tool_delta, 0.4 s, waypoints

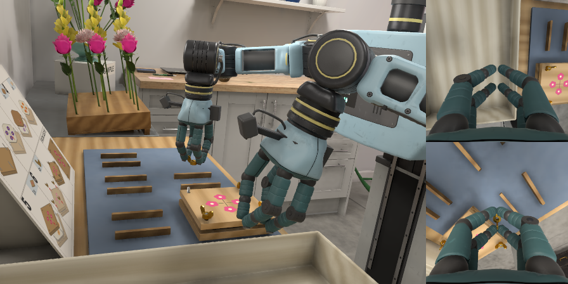R -19 272 807, 0 100 1, 38 -1 93, 0, tips 19 -7 130, 19 6 131, -19 8 131, -19 -6 131. L 82 229 452, -33 94 2, -31 -13 94, 2, tips 19 9 131, 19 -9 131, -19 -9 131, -19 9 131. Base. Camera 376, 3 28 96, 100 -9 0

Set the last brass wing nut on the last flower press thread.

R444436517501500498500t500507497i500488494m500486493r500513493 L500500500500500500499t500500500i500500500m500500500r500500500 B500500500
